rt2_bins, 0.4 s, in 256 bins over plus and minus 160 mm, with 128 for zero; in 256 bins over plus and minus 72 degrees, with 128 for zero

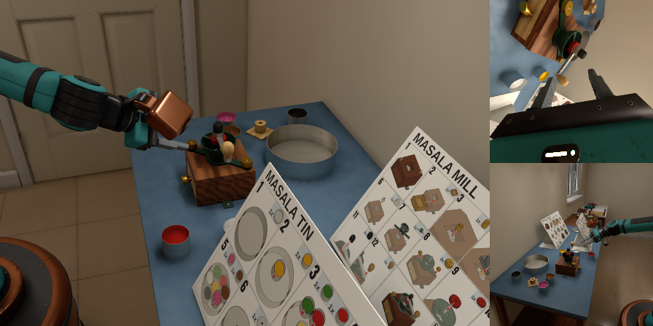R 605 -209 207, 85 9 -51, 30 71 63, 62. Camera 364 -1056 747, 34 74 -58, 91 -41 1

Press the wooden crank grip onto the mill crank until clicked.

0 124 145 145 102 145 134 111
